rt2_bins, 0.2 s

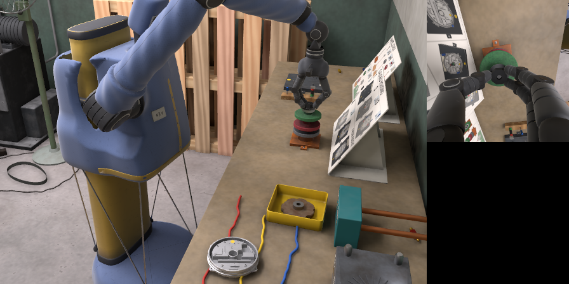R 654 216 163, 0 0 -100, -100 -1 0, 24, tips 0 -24 175, 15 22 177, -15 24 177. Base. Camera 1080 -1311 820, -42 77 -47, 88 48 -1

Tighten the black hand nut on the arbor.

0 127 127 128 127 127 54 240 128 128 128 128 128 128 128 128 128 128 128 128
